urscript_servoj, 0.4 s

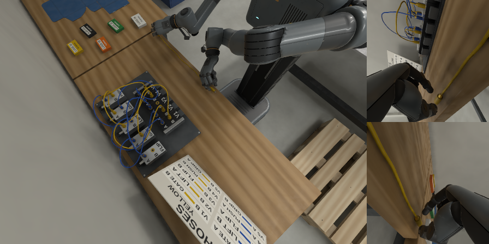R joints -39 45 -3 124 -33 -61 39, 367 -517 28, 1 -75 -66, 97 -16 19, 11, tips 17 27 123, 25 65 125, 6 44 75, -13 40 67. L joints 101 -3 -110 104 78 -113 127, 366 -42 32, 2 69 -72, -97 -16 -18, 11, tips 17 -27 124, 25 -65 125, 6 -44 75, -13 -40 67. Torso joints 634. Base. Camera 729 240 754, -18 -29 -94, -78 62 -5
servoj([-0.6729, 0.7918, -0.0539, 2.1684, -0.5687, -1.0726, 0.6870]) # right
rq_move(227) # right
set_thumb([0.017, 0.027, 0.123]) # right
set_index([0.025, 0.065, 0.125]) # right
set_middle([0.006, 0.044, 0.075]) # right
set_ring([-0.013, 0.040, 0.067]) # right
servoj([1.7556, -0.0537, -1.9170, 1.8234, 1.3668, -1.9658, 2.2210]) # left
rq_move(226) # left
set_thumb([0.017, -0.027, 0.124]) # left
set_index([0.025, -0.065, 0.125]) # left
set_middle([0.006, -0.044, 0.075]) # left
set_ring([-0.013, -0.040, 0.067]) # left
set_torso([0.634])
set_base([0.000, 0.000, 0.0000])

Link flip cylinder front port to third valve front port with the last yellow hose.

servoj([-0.6676, 0.7805, -0.0705, 2.1388, -0.5929, -1.0533, 0.7085]) # right
rq_move(226) # right
servoj([1.6912, -0.0584, -1.9246, 1.7964, 1.3130, -1.9925, 2.2101]) # left
set_thumb([0.016, -0.027, 0.124]) # left
set_middle([0.006, -0.044, 0.074]) # left
set_torso([0.633])
set_base([0.000, 0.000, 0.0003])
